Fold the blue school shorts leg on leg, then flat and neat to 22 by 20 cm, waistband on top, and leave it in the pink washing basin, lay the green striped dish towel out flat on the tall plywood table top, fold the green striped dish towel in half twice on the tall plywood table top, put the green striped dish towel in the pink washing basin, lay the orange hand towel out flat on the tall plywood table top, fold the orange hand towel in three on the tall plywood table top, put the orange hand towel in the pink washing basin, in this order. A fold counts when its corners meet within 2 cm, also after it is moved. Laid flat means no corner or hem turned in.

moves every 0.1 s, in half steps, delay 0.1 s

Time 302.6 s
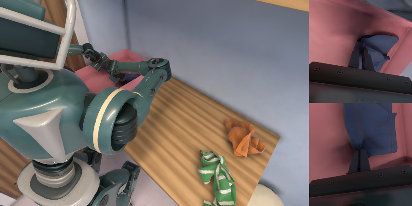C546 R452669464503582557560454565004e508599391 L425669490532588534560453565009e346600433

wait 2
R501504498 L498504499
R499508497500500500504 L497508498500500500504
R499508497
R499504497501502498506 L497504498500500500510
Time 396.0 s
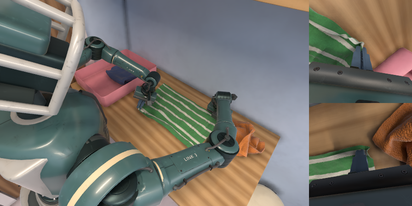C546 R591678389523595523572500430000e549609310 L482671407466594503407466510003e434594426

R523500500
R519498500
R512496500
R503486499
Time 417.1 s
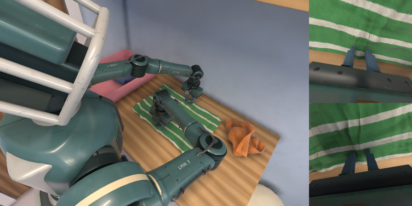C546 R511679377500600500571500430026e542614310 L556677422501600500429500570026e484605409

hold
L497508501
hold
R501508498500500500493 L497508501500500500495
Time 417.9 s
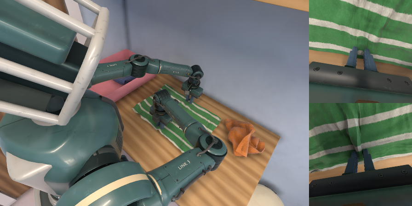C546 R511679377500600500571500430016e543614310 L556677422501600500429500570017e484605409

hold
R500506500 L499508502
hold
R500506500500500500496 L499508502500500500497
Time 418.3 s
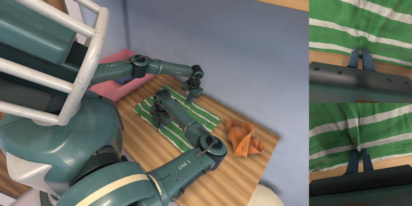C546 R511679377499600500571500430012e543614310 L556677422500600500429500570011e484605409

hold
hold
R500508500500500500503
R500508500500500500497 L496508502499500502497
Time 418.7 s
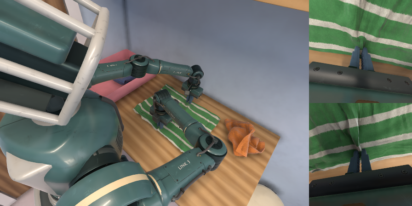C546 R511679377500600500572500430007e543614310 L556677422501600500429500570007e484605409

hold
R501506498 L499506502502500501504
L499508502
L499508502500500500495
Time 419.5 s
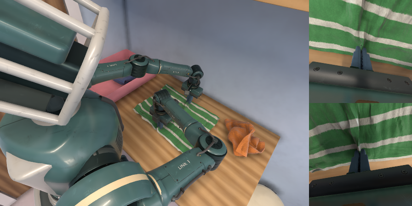C546 R511679377500600500572500430003e542614310 L556677423501600500429500570003e484605409

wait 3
R501500498 L498500499
R501490498 L498492499
R500480500 L499480502499498502500
R500470500 L499468502
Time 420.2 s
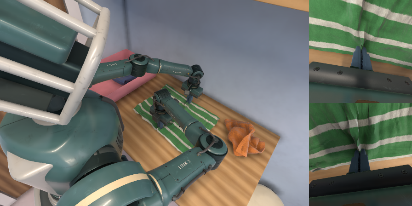C546 R511677377500600500572500430003e543613310 L556675423500600500429500570003e483604410

R501460498 L500462500
R501454498 L500456500
R501448498499502502500 L500450500
R502442501 L500442500499500502500
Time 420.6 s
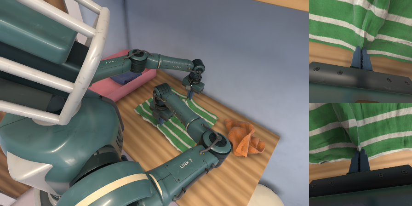C546 R511668377500600500571500430003e544608310 L556666423500600500428500570003e482599413

R503434499500500500500 L502434501
R501428498500498500500 L500426500500498500500
R501426498500496500500 L499426502500496500500
R501424498 L498424503
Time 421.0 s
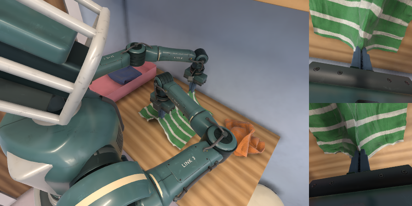C546 R511653377499600500572500431003e546601310 L556651423499600500427500569003e481592414

R501426498498498499500 L497426505500496500500
R501428498498496499500 L494426506500496500500
R507428497498486499500 L491428511498488499500
R515430495498478496500e500450500 L488430516499478497500
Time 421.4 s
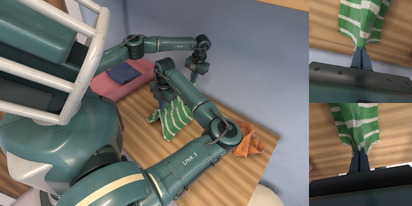C546 R512637377500600499575500434003e546592311 L554635424500600499424500566003e480584415

R525432494496472495500e501434491 L479432527498472496500
R533438492496468495500e501430487 L471436536496468495500
R541452494496468495500e500440484 L469452540497466493500
R544462501495466492500 L473462537498466492500
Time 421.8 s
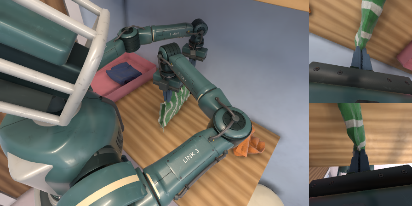C546 R519624375504600498588495452003e546579308 L549622431504600498412505547003e473578420

R547478507496464488500 L476478537496466491500
R552484515497464486500e493474500 L478482540496464488500
R558488521497464486500e490468501 L480488542497464486500
R560488524497464486500e490478505 L481490540498464487500
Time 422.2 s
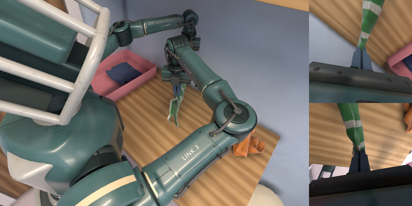C546 R530620378513599497596486477002e544573308 L544618439513599497403513523003e464576427

R561494527498464487500e493492508 L482494538498464487500
R560498529499464486500 L482498534499464486500
R560498532502464485500 L481500531498466485500
R558498532504464486500 L482500526499466486500
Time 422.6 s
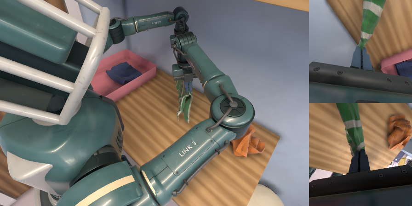C546 R543619384523597501597477503002e543571310 L541617447523597500403523497003e455577433

R561500534505464487500 L483500525499466486500
R560502536507464485500 L484500523500466484500
R558500539507464485500 L485500521500466484500
R555500540505464487500 L485500517501466487500
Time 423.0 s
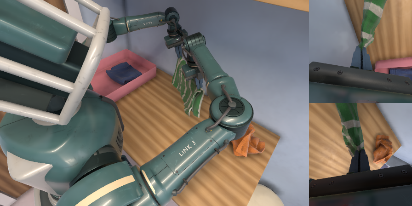C546 R556619391531594512590466526002e543573310 L537617452533594507410534473003e445578437

R554500539507464488500 L487500511503466488500
R550502537509462489500 L486502508505466487500
R544502536508466491500 L485502502506468490500e471494506
R540502534507470492500 L485502498505470491500e475490503
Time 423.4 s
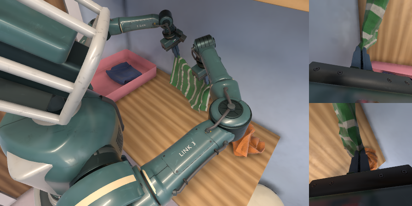C546 R566619399534591525578458546002e544575310 L534617454538591519422542453002e439578439

R534504529506472494500 L484504495504474493500
R528502526506474494500 L485504493504478493500
R523502523506480494500 L488502493503480495500
R518502520503484495500 L491502495503484495500
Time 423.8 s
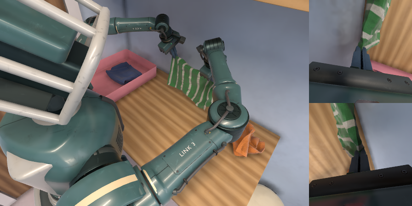C546 R573620405532588535567453558002e544578312 L531618453538588528434547442002e435577439

R514502515502486497500 L494502494502488497500
R510502511504490498500 L493502496502490497500
R506500506
R502500501501498498500
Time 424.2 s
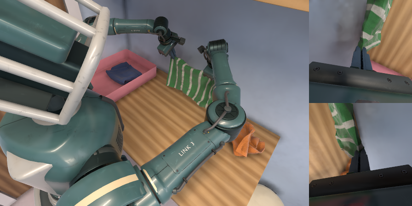C546 R575620407531587539561450561002e543579312 L530618452538587532439550438002e434577440

R500500500
hold
hold
hold
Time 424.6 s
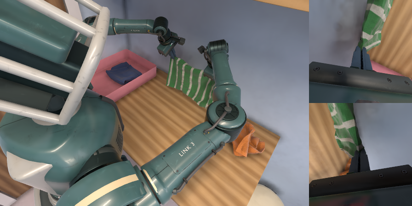C546 R575620407531586539561450562002e543579312 L530618452538587532439550438002e434577440

hold
hold
hold
hold
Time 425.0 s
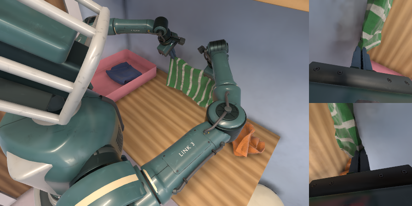C546 R575620407531586539561450562002e543579312 L530618452538587532439550438002e434577440

hold
hold
R502504497500502500500 L507504500
R506508494501504498500 L516508500501504498500
R509512489502506497500 L521514501502506497500
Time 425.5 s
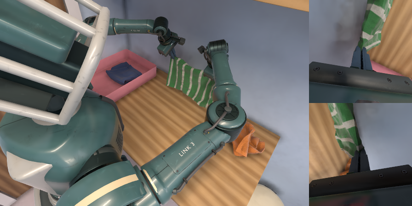C546 R575621407532586539561450561002e544580312 L531619452538587532439550439002e435578439

R508514486504508498500 L522518499503508495500
R502518485505510496500 L518522497504510493500
R498522485505510496500 L511524497504510493500
R484528481503508495500 L496528491504510493500
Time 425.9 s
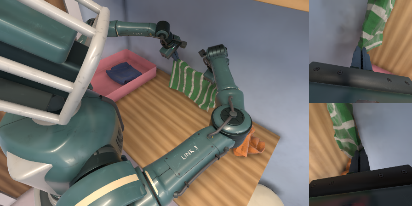C546 R577624404537584539564447556002e547581307 L535623451544584532437554444002e435580440

R472528474505508496500 L483528485503508495500
R463524468505504496500 L471522478503504495500
R461516467503502495500 L465516472502502497500
R460512466 L461512467
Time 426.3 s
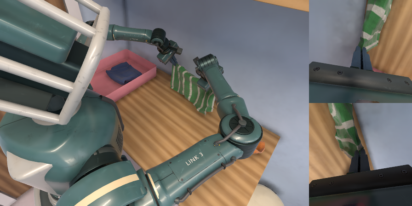C546 R570630398541582540564443551002e551581300 L531628448548582532437558448002e429583441

R457510467501500498500 L458512465503500499500
R460514466501500498500 L458514465
R460520466501500498500 L460518466501500498500
R463524468501500498500 L461522467501500498500
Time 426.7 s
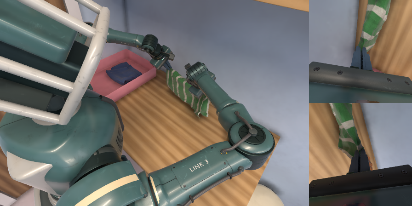C546 R562632391543581541563441550002e553581295 L522631441549581533437559449002e421585442

R463526468501500498500 L463526468501500498500e469508500
R464528471501500498500 L464528471501500498500e471504499
R465530472e504506489 L464530471501500498500
R467534473501500498500 L465534472501500498500
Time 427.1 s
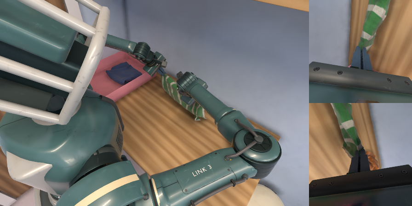C546 R554638385544580542562440550002e554583292 L514637435550580534438560450002e415586441

R467534473 L467536473501500498500
R469540474 L469538474
R472540476 L470538475
R471542478 L472540476
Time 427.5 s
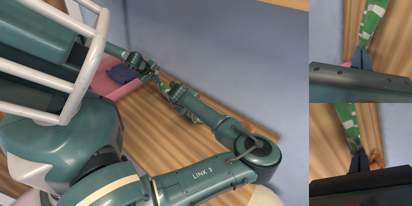C546 R547646380544579542562439550002e555586291 L507644429551579534439561450002e411589441

R473542479 L474542477
R475542480 L474544477
R475544480 L476544478
R476546481502500501500 L476544481
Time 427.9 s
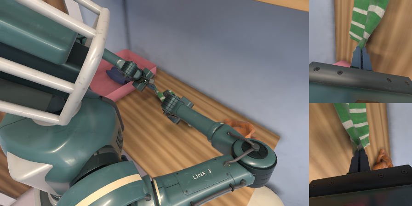C546 R541655375544579542562439550002e555591291 L502653424551579534439561450002e409593441

R478548482 L476546481
R480546483 L478546482
R480544483e497522505 L480544483
R483540485 L483540485
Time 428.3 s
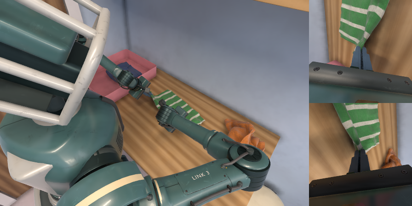C546 R536664371544579542562439549002e555597292 L497663421551579534439561450002e409597441

R486534489 L486536489
R486530492 L489530491
R489524491 L491524492
R492518493 L492518493
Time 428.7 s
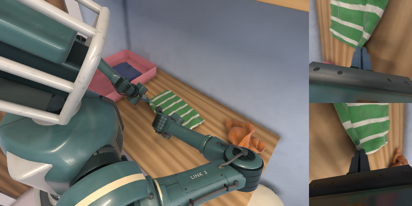C546 R533672369544579542562439550002e554601292 L494670418551579534439561450002e410599441

R496514495 L493514496
R498508499
hold
hold
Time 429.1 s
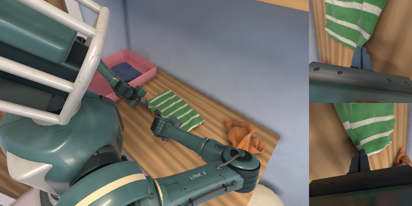C546 R532674368544579542562439550002e554603292 L493673417551579534439561450002e410600441

hold
R500504500 L500502500
R498506499 L498506499500502500500
R497508498500502500500 L497508498
R496508495499502502510 L494508499499502502510
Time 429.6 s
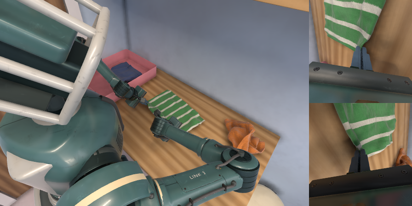C546 R532675368544579542562439549002e554603293 L493674417551579534438561451002e409600440

R496506495497500501505 L495504497498500503505
R498500496497500501509 L495500497498500503506
R497496498498500503500 L498496496
R497494498498500503510 L497496498496500502512
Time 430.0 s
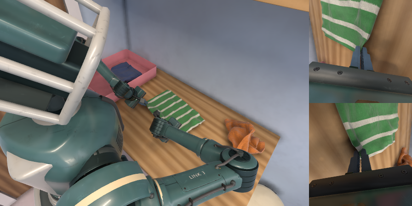C546 R531675367543581540563441550013e554603293 L492674417550580533437559450012e409600440

R495496497498500503500 L495496497495500504500
R491498495497500505500 L493498496497500505500
R489502491494500506500 L489500491496500507500
R488502488493500508503 L487502487494500506503
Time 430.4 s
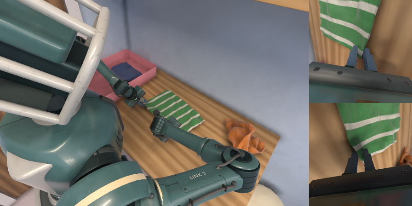C546 R529675366541583538565444552016e554603292 L490673416547583530435555449017e408599440

R486502489493500508500 L484504488493500508500
R486502489493500508503 L484504488493500508500
R487502490492500509500 L489500491494500510500
R491496492491500511503 L492496493493500512506
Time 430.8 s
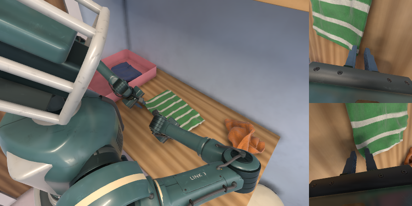C546 R526675364535587534568451554022e554602292 L487674413542587526432549446020e407599440

R494486494490500513500 L496486495490500513500
R495476497490500513503 L495476497488500512503e499476502
R497470498489500514500e504472498 L497470498489500514500e503474502
R498470499489500514500 L498470499489500514500
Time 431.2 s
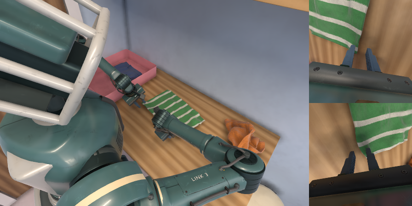C546 R525671363527592527573462557028e555599291 L486670412533592519427538443029e408595441

R503470502486500515500 L503470502488500516500
R507472504486500515504 L506470506487500518504
R511468509485500517500 L513468510487500518500
R513470510488500516500 L513470513488500516500
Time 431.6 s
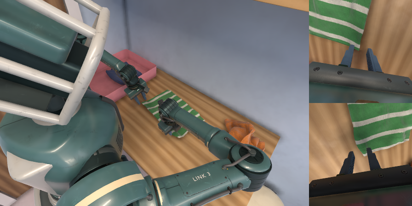C546 R527665364515597518576477560032e556594291 L487663413522597511424523440033e410591441

R513474510490500513500 L513476510490500513500
R512482507492500509500 L509482508492500509500
R506490506
R501496503499500502500 L503498502499500502500
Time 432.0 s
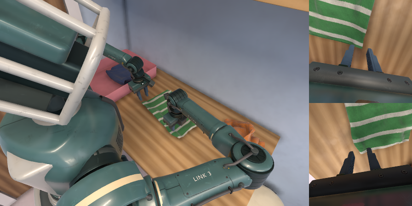C546 R529660365508599513578486561032e555592291 L489659415515599505422515439033e413589441

L500500500
hold
hold
hold
R501502498500504500500 L506500506499494502500
